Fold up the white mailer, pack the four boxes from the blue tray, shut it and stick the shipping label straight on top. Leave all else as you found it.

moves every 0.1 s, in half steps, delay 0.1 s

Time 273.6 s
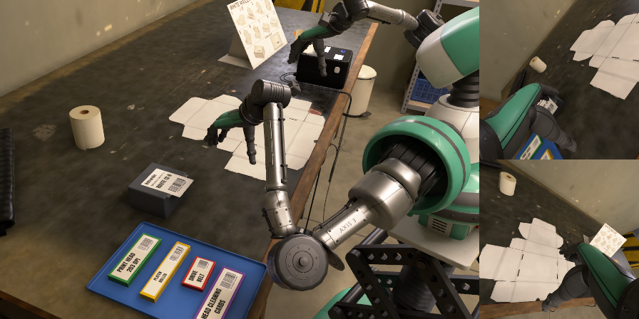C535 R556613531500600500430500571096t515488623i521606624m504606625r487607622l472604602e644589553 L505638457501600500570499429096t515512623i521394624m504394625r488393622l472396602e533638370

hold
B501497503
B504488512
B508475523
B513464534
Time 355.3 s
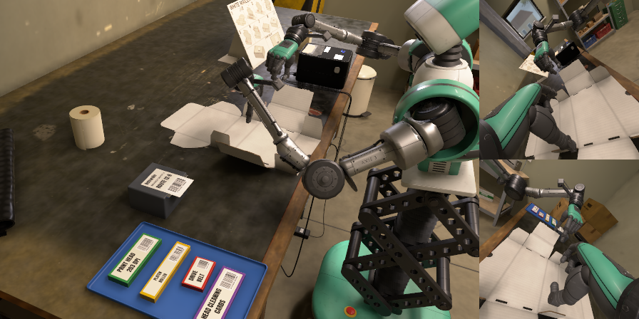C535 R541640560485597479445474421034t517515615i515583618m506544574r490540566l479539559e631626622 L520640518508597524469526408072t515512623i515394624m506456574r490460566l478461560e557645440

Rt499482502
Rt498493499
Rt499497499i500502500
hold
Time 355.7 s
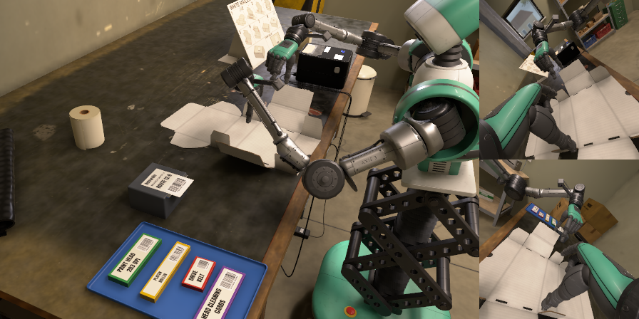C535 R541640560485597479445474421070t516489623i515605624m506544574r490540566l479539559e631626622 L520640518508597524469526408072t515512623i515394624m506456574r490460566l478461560e557645440

hold
hold
hold
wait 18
R489506482507502495500t500505501i500499500e478486491 L515502486497502500500t500496501i500505501
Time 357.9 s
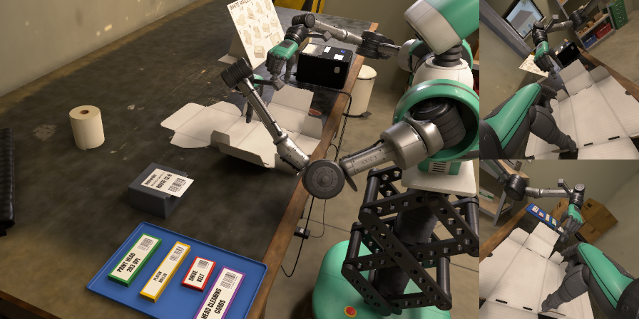C535 R541640560485597479445474421071t515488623i515604624m506544574r490540566l479539559e631626622 L520640518508597524469526408072t515512623i515394624m506456574r490460566l478461560e557645440

R478512462511502491500t500510501i500495501e461484481 L528504474496506502500t500488502i500512502
R474514451514502491500t500509501i500495501e449484473 L535506467495506503500t500483501i500517501
R473514452514504491500e451486470 L535506467495506503500i500514500
R476516455514504491500e451484467 L535506470493506502500t500490500i500512500
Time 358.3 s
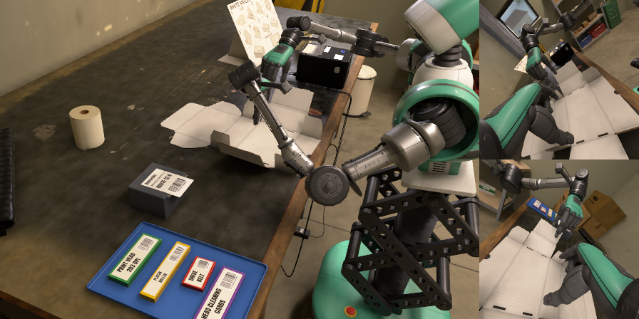C535 R536643553491599486442483420057t515497624i516595627m506544574r490540566l479539559e624623618 L525641513507597521466522409051t515498625i515409625m506456574r490460566l478461560e559647436

R476516457514502491500 L535504470493506502500t500489500i500512500
R476520457512502492500 L535506470493506502500t500485500i500513500
R476520457512502492500 L535506470493506502500i500512500
R481528467510502495500t500501500i500506498 L535506470493506502500t500491500i500510500
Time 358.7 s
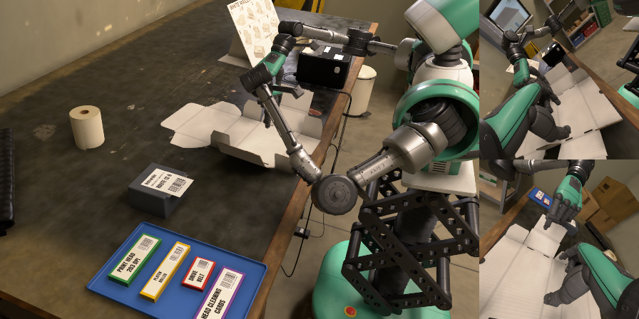C535 R531647544498600496440495420056t515498624i516593627m506544574r490540566l479539559e614620611 L533643506506599516461517409028t515483624i515425625m506456574r490460566l478461560e562648430

R487534478508502497500t500506501i500503499r500500499 L535506470493506502500t500492500i500504500e513492461
R493540483505502497500t500500501i500506498r500501500 L534508471493506502500t500502500e516482452
R492540485504502498500t500499500i500503498r500501500 L532510473494506500500t501494498i501509498m500500499r500500499l500500499e517486456
R494540489r500500501 L530512476494506500500t500498500i499502500m500500501r500500501l501500500
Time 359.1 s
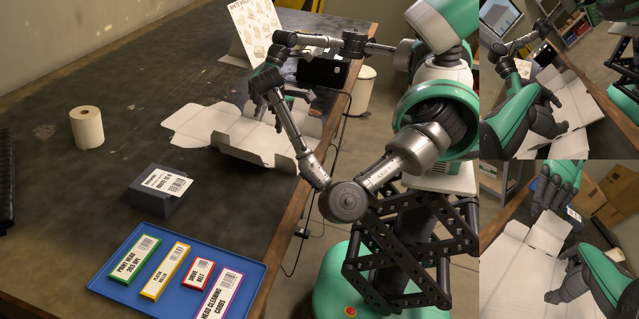C535 R529655539501600501439502421054t515499625i516594627m506544574r490540566l479539559e609621605 L540645499505599511457512410020t515478624i515431625m506456574r490460566l478461560e566647421

R498544496i499503498 L526518477496506502500t500495499i500503499m500500501r500499500
R500542500500500500500 L517524483t501487497i501510497m500500498r500499498l500500498
R500542500 L512532489497502500500t500501500i500498500m499500500r500500501l500501500
R500542500t500502500i500506498r500500499 L508536494t500496500i500503500m500500499r500500499l500500499
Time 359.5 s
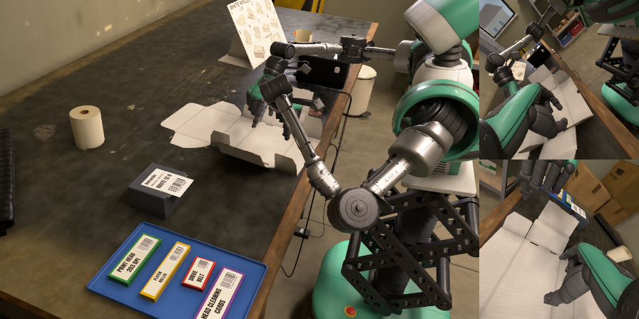C535 R528664538501600502439502421055t515498624i515593627m506544574r490540567l479539559e608625604 L544649495504600509454509411005t516468622i516440623m507456573r490459565l479461559e570647415

R500544500t500510501i500499500m500500498r500500498l500500499e504512501 L505536497t499506502i499493502m500500502r500500501l500500501
R499544501t501518501i501490501m500500497r500500497l500500497 L503536497t500498500i500501500m500501500
R500538503t501518500i501487501m500500497r500500497 L501534499t500503501i499496501m500500501r500500501
R501524501t500490499i500510497m500500502r500500501l500500501 L500522500
